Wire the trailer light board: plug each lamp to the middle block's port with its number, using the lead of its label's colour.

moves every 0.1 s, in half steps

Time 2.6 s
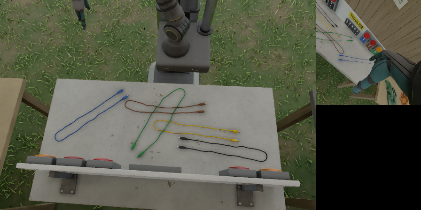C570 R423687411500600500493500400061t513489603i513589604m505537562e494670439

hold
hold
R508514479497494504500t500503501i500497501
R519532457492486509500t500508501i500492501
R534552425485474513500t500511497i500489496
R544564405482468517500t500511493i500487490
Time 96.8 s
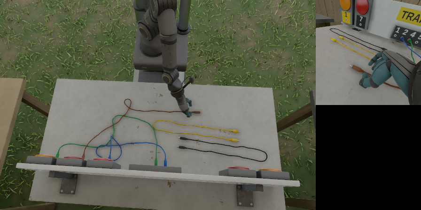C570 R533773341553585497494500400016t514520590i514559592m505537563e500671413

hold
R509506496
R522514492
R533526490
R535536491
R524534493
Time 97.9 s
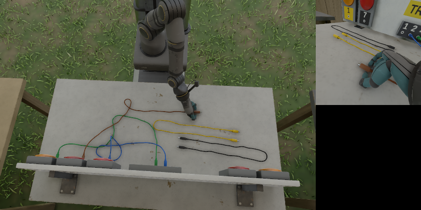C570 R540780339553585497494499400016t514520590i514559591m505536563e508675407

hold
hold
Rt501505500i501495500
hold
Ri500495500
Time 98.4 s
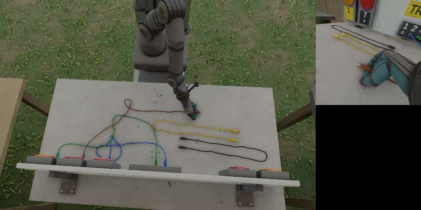C570 R540781340553585497494500400010t515523590i515555591m505536563e508675407

Rt500502500i500495500
Rt500501500i501495500
Rt500501500i501495500
Rt500502500i501495500
Rt500503500i500495500
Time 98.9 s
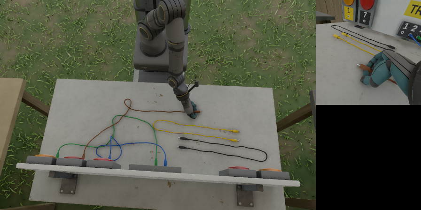C570 R540781340553585497494500400004t515526590i516549592m505536563e508675407

Rt500499500i500499500
Rt500505497i501495496m500500499
Rt501512494i502489492m500500497
Rt502516491i503486490
Rt501513494i501488493m500500497
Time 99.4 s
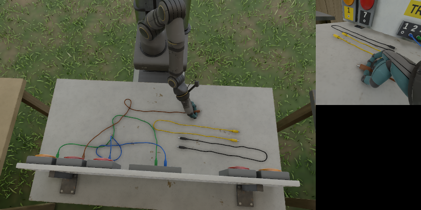C570 R540781340553585497494500400002t514528589i517547590m505537560e508675407

R498498498t501510496i499491496m500500497
Rt502506498i500494498
Rm500500497
hold
Rt501507497m500500497
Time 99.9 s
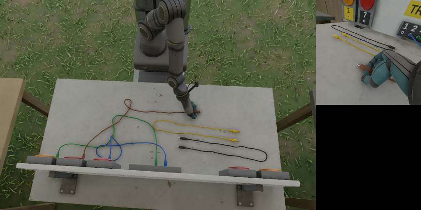C570 R540780339553585497494500400002t515527590i516547592m505537556e508675407

hold
hold
R493486496502502500500i501493496m500501498
R484462489502506502500
R463440470505516503500
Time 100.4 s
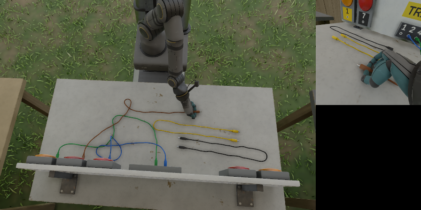C570 R539778339552585497493500400003t515527590i515547592m505537553e506674408

R435430446507528506500
R411436427511538508500
R398448418512546511500
R393460415514552509500
R392468417515556507500
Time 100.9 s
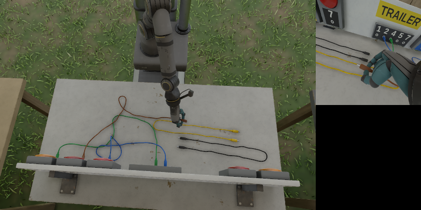C570 R519766323545589489462508408003t515527590i515547592m505538553e495670410

R394476417513560505500
R399482422509564504500
R408486428506566501500i502492495e520520463
R416488432500568500500t501509496i502490494
R423492437496568499500t501511495i502489493
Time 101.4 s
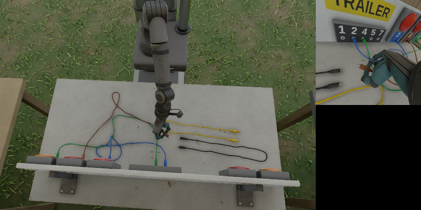C570 R499762306535590475424512436003t514527590i517547591m505538553e493674402

R430496441492568500500t502513494i502488492
R436498444487568503500t502514493i501487491
R444500446483568505500t503516492i502486490
R452502447480568508500i503486491
R458504447480568510500
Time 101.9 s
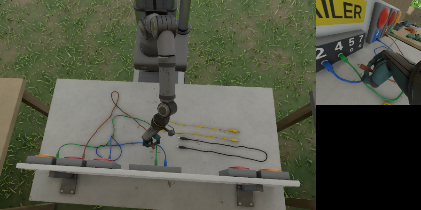C570 R485762294514587453402505481002t514528590i516547591m505538553e501682393

R464506446482560511500t503515492
R474510448486544507500
R482510458491526506500
R491506476
Rt502514493i502487492
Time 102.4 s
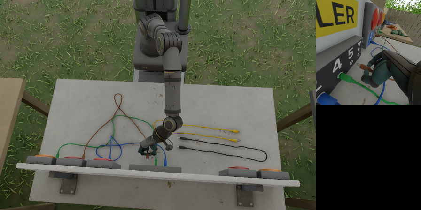C570 R480764284496583444400500507002t515528590i516547591m505538553e506695383

Rt502510496i502491495
Rt502506497i501494497
R498500500
Ri498493496
hold
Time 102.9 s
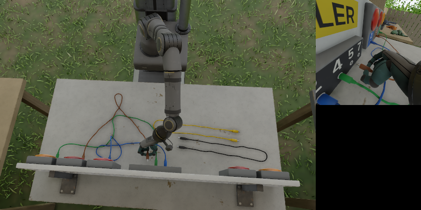C570 R480764284496583444400499506003t515527590i516547591m505538553e506695383

hold
hold
R493510493t500508497e503512495
R491518486t501509496i502492495e501522486
R491518482e499524485
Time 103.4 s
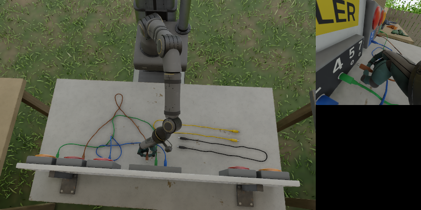C570 R479766283496583444400500506003t515527590i517547591m505538553e506696382

R493508484e496516489
Re499508494
hold
R498500500
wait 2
R496500497
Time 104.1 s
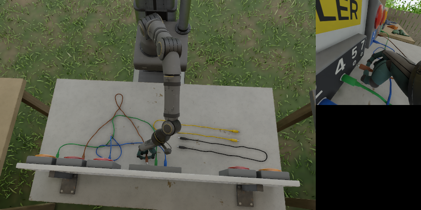C570 R479766281496583444400500506003t515527590i519547591m505538553e506699380

R493502493
R494502491
R496500489
R502494490e489504494
R506492491e487502495
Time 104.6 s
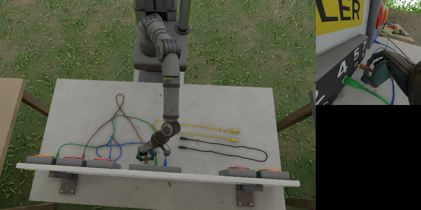C570 R478767279496583444400499506003t515527590i519547591m505538553e504700379

R506492493
Rt503511495i499489494
Rt503513494i500487492
Rt504515493i501486491
Rt504517491i502485490
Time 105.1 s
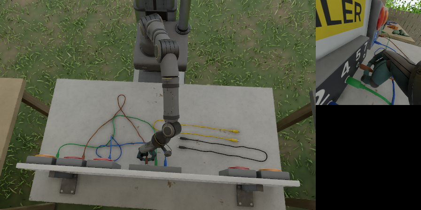C570 R479766279496583444400500506002t515528589i516547591m505538553e503700378

Rt504519490i504484489
Rt504521488i505482487
R498498498t504522486i505481485
R501498496i505480485
R501496494
R502496490
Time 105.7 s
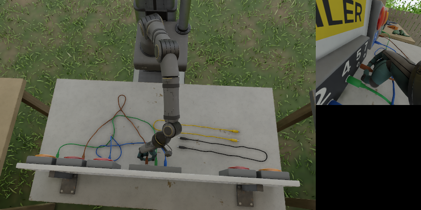C570 R479766279496583444400499506001t515528589i516547591m505538553e503700378

R501496486
R501496484
R502496482
R502496480
R502498480
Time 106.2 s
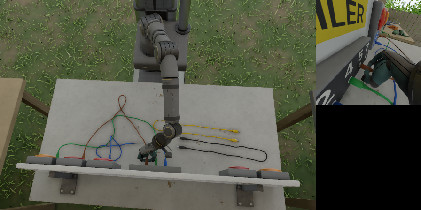C570 R479765278496583444400499507001t514529589i515547591m505538553e503702377

Rt503521487i505479484
R503500486
hold
hold
R501500496
R500500502
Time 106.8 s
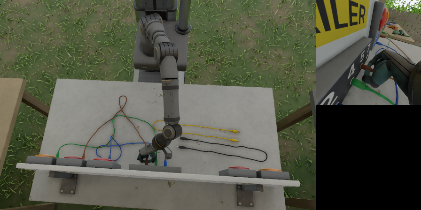C570 R479765276496583444400500507001t514529589i515548591m505538553e502703377

R499500506
R499500506
hold
hold
R497498504
hold
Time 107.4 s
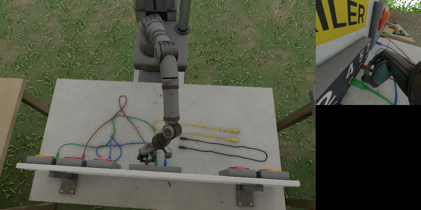C570 R479765277496583444400500506001t515529590i515547591m505538553e503701378

hold
Rt502517490i504483489
Rt500506497i501494497
Rt500499500i500500501
Rt500499500i500501500
R500500502t500499499i500501499
Rt500498499i500502499
Rt499495500i499506499m500500501
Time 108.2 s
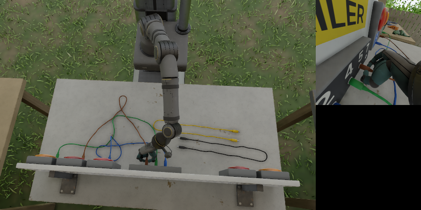C570 R479765277496583444400500506005t515526590i515550592m505538553e503701378

Rt498490500i498511499m500499505
Rt498490501i499508500m500498506
Rt498490501m500499506
Rt498490501m500500505
hold
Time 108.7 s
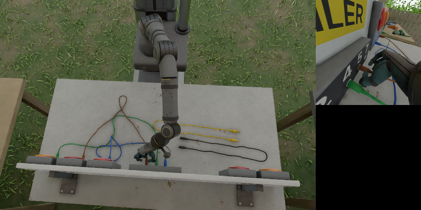C570 R478765277496583444400500507014t515521589i514559591m505536559e502701378

R509494504500498500500t497491501
R515480515504494501500t498491501m500500501
R522464531508486502500t499491501
R534454544520474504500t500491501
R537452548529462506500t501501501
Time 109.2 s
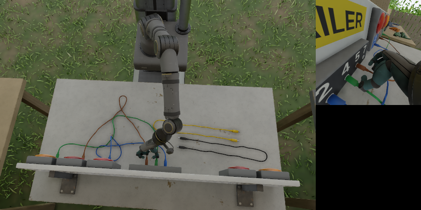C570 R481762281498584446400499502022t513513590i514559591m505536562e502694382

R548460546537452510500t501506500
R554472544538450512500t501507500
R557482540540450516500t500505499
R558490536539450518500t500503500
R559494532539450520500e507490514
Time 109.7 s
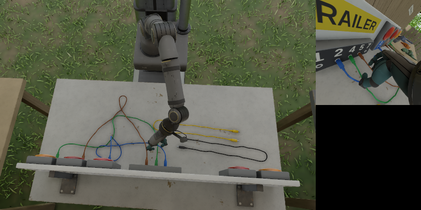C570 R493755292504597475407494463016t514519590i514559591m505536562e500686389

R561500531536450522500
R562502529536450526500
R562506527535450528500
R560508524535452530500
R558512524533452529500
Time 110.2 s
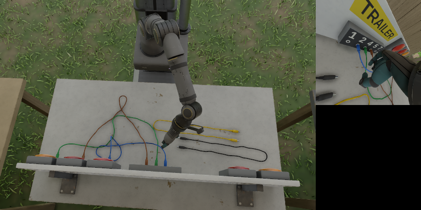C570 R506756299490599501429493430015t514520591i514559591m505536562e503686389

R556514524530452533500
R556516524530452535500
R555520521527454536500
R553524521525454538500
R549528518523454539500
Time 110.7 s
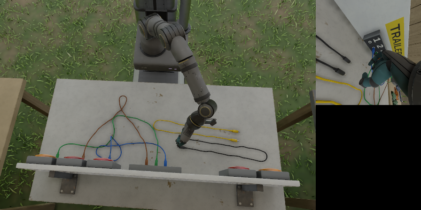C570 R518759304462591513459496409015t514520591i514559591m505536562e509690388

R545532517519454538500
R536534513514464531500
R522532511510474522500
R509522506
R504510503503494505500
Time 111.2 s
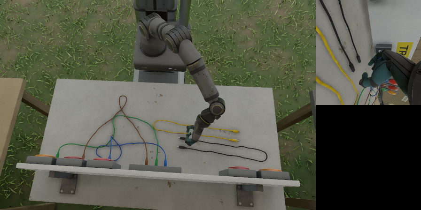C570 R524765307440580510483500401015t514520591i514559591m505536562e515694388

hold
hold
hold
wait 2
R490514498i500499500e506504501
R483530494t500503499i501496499m500500499
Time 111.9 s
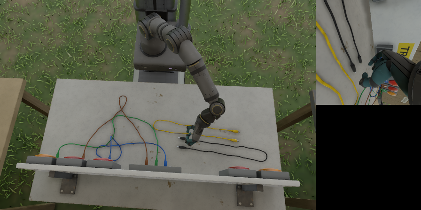C570 R524767307439579510484500401015t514520591i514558591m505536562e515694388

R479542494t500500499i500499500m500500501
R483542494t500501500
R489538496498498500500t500499500
R494536499
R496532499
